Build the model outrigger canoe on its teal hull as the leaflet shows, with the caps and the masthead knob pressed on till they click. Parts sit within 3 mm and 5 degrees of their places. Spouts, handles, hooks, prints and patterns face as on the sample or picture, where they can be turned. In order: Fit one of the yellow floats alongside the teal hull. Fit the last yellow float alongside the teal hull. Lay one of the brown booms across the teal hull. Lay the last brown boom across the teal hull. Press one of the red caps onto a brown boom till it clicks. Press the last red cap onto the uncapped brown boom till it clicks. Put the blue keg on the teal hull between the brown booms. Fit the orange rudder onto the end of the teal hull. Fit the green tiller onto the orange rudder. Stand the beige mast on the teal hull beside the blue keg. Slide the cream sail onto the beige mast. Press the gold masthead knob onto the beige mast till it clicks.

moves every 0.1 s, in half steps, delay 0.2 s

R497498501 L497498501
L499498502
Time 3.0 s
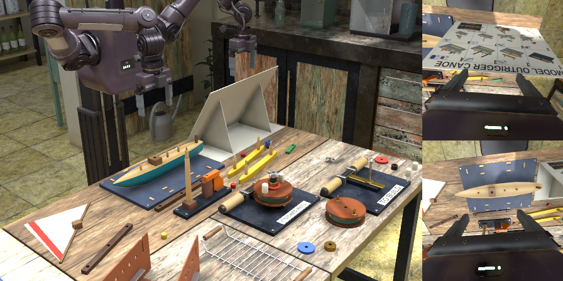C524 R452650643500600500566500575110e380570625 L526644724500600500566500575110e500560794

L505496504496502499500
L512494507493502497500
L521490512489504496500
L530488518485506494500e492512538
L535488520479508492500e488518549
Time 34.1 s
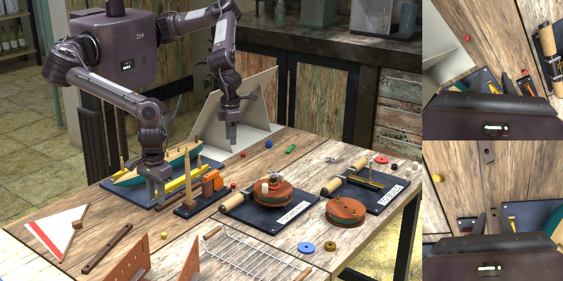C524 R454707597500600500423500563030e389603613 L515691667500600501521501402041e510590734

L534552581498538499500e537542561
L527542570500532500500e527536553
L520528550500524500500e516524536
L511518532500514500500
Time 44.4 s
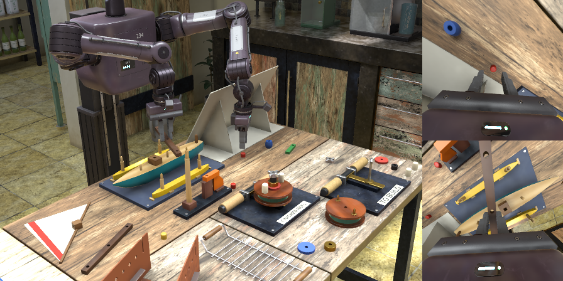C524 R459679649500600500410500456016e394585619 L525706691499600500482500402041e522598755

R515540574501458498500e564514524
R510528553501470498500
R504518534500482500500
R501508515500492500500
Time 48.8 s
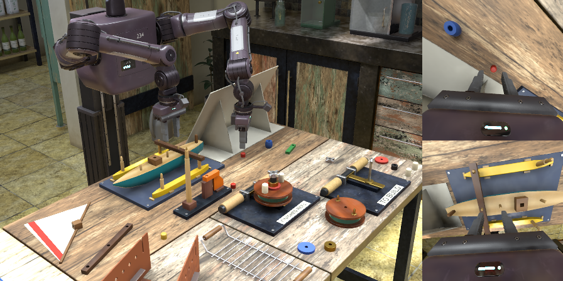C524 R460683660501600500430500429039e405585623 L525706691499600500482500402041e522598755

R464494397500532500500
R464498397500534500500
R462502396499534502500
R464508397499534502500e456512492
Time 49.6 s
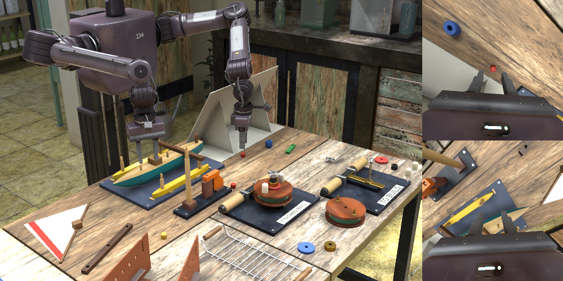C524 R445685612501600501404501473039e374590615 L525706691499600500482500402041e522598755

R466538404500534500500e500524494
R468538403498534499500e501534492
R466536404498534499500e510540491
R466536404498534499500
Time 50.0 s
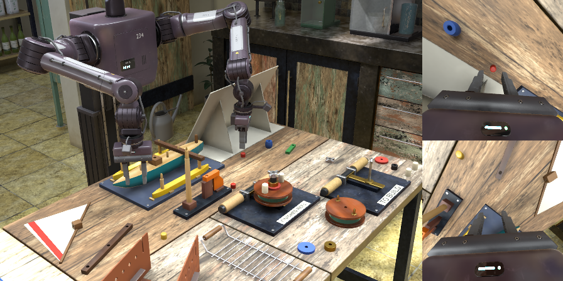C524 R438693590500600501400500498039e372596614 L525706691499600500482500402041e522598755

R469536405498532499500
R469536407498532499500e541544494
R473530419498528499500
R476526433500524500500
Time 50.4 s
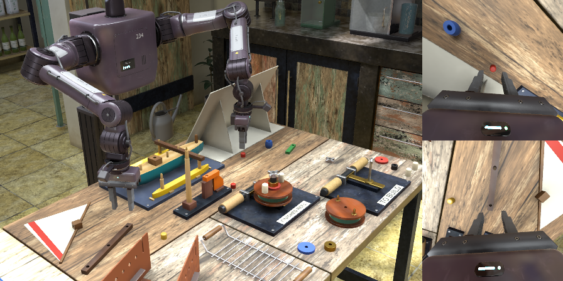C524 R431701571500600501402500521039e375601613 L525706691499600500482500402041e522598755

R485516454497518501500
R491510473497512501500
R493502489
hold
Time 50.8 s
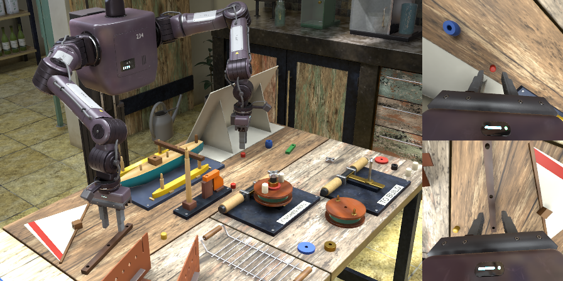C524 R427706557500600501407500537039e382609612 L525706691499600500482500402041e522598756

hold
hold
hold
hold
hold
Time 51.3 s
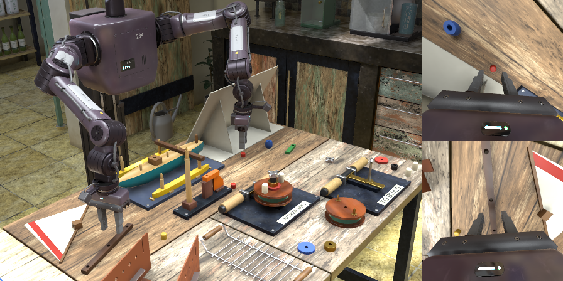C524 R427706556500600500407500538039e384610612 L525706691499600500482500402041e522598756

R500496504
hold
R500498506
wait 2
R499504502
R499512502
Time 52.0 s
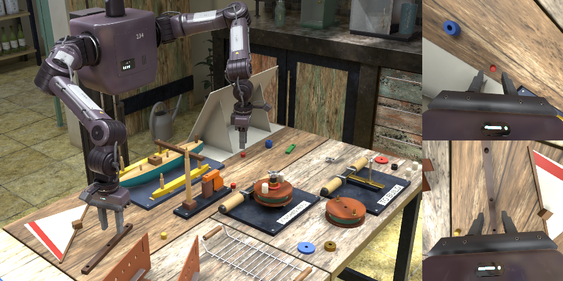C524 R427706556500600500407500538039e384610612 L525706691499600500482500402041e522598756

R500522504
R499530504
R499532504
R499528502
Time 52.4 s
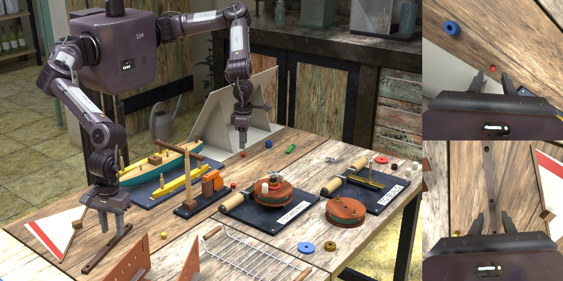C524 R427710556500600500407500538039e385611612 L525706691499600500482500402041e522598756

R500518504
R500508504
R499502504
hold
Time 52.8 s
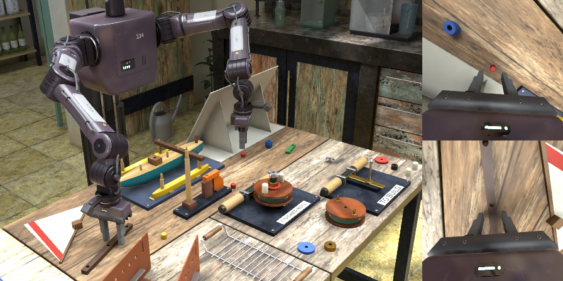C524 R427716556500600500407500538039e387615613 L525706691499600500482500402041e522598756

hold
R499498504500500500460
hold
hold
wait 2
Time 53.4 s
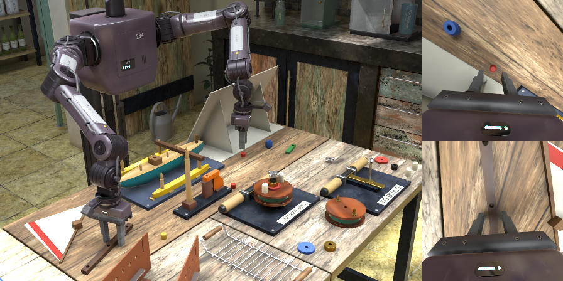C524 R427717556500600500407500538039e387616613 L525706691499600500482500402041e522598756

hold
hold
hold
R499490504
R500480506
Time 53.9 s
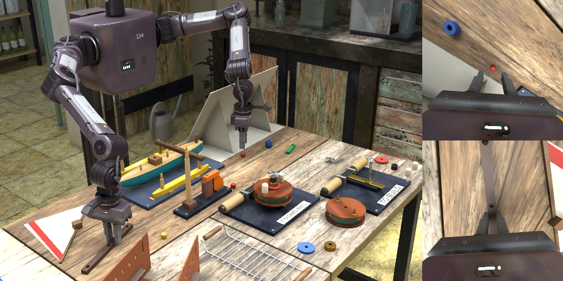C524 R427717556500600500407500538016e387616613 L525706691499600500482500402041e522598756

R500468513500498500500
R499460519500494500500
R501448537500486500500
R501440554500478500500
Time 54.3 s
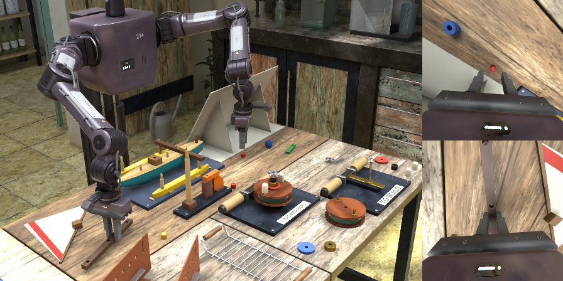C524 R427711557500600500407500536016e384612612 L525706691499600500482500402041e522598756

R503436572500468500500
R504438585500462500500
R506438592500460500500
R505438596502458501500
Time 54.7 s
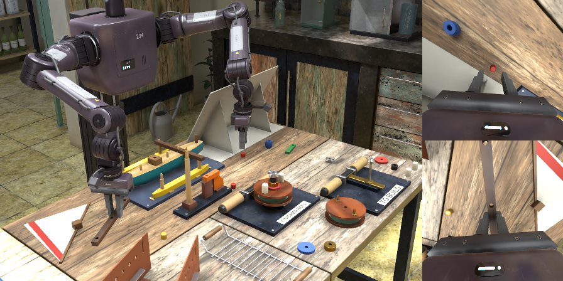C524 R428698572501600500401501514016e370603612 L525706691499600500482500402041e522598756

R506446598501458503500
R507456601501458503500
R508466603502456501500e487482506
R507478607502456501500e496480505
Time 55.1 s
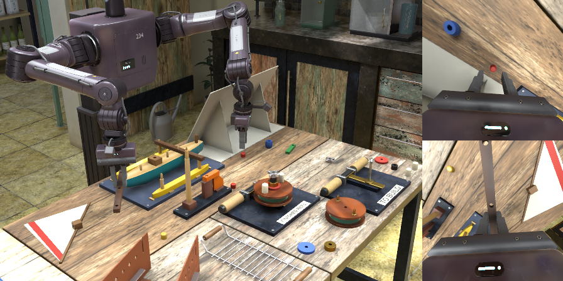C524 R429687590500600499401500486016e362600614 L525706691499600500482500402041e522598755

R507490612500458500500e501488503
R506498614502458501500e509494499
R508508610502458501500e523496496
R508518603502460501500e533498493
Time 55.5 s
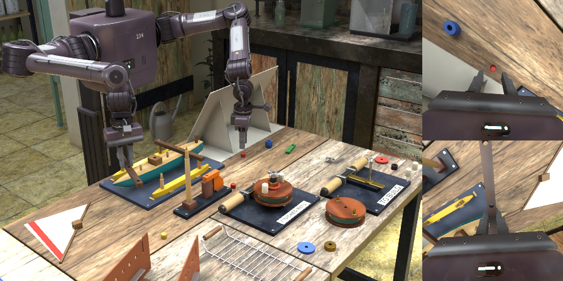C524 R431684616500600500413500451016e359597615 L525706691499600500482500402041e522598755

R505524589500464500500e534498494
R504526574500470500500e534496494
R503522550502478501500
R501516530503486499500
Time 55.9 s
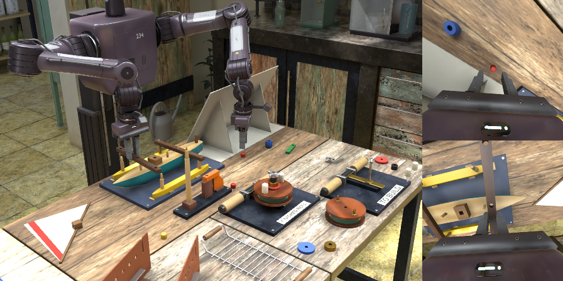C524 R432689636500600499430499429016e366596614 L525706691499600500482500402041e522598755

R501508515501494498500
R498502506
hold
hold
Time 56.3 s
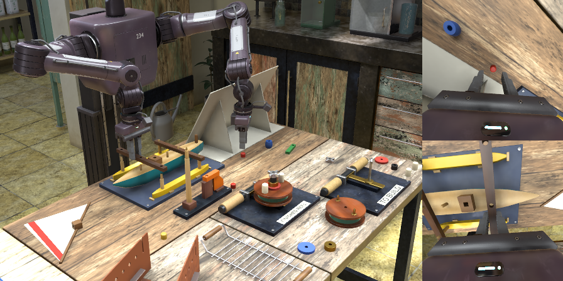C524 R432691640500600500435500424016e368597614 L525706691499600500482500402041e522598755

R499498502
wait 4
R498500499
hold
hold
R499498502
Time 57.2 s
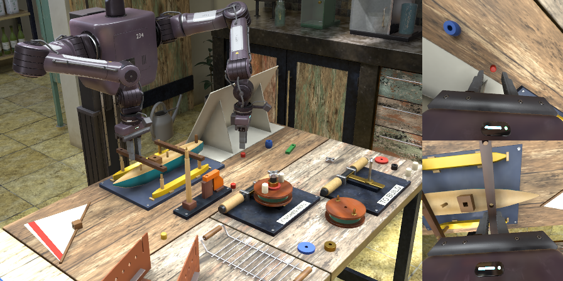C524 R432691639500600500434500425016e368597614 L525706691499600500482500402041e522598755

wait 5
R499500502
R497506501500498500500
R496510500
R496510500
R497508501
R499508502
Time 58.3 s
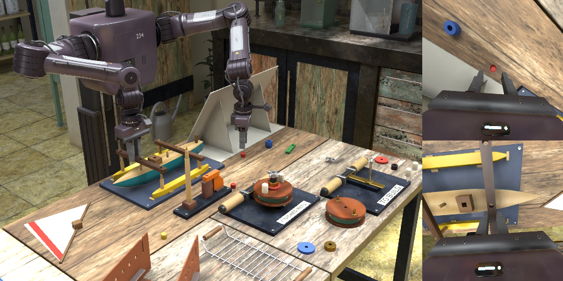C524 R432693639500600500435500424016e368598614 L525706691499600500482500402041e522598755

R499510502
R499510502
R499510502
R499510502
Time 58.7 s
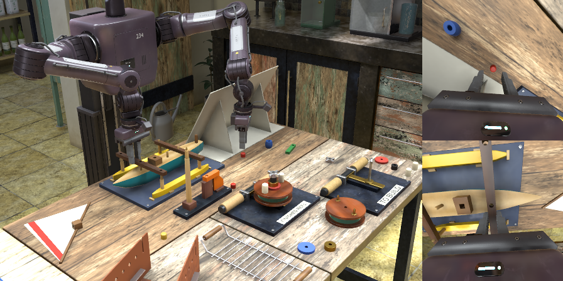C524 R432695639500600500435500424016e369598613 L525706691499600500482500402041e522598755

R499510504
R499510504
R499510502
R500510500
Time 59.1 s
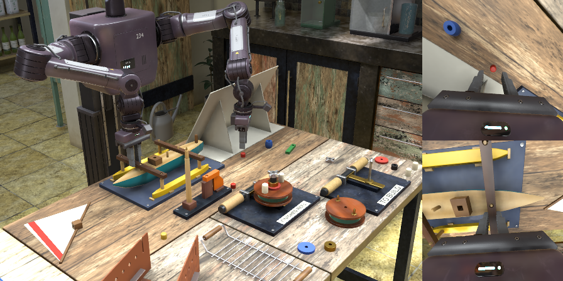C524 R432698639500600500435500424016e369599613 L525706691499600500482500402041e522598755

R499506502
R499498502
hold
hold
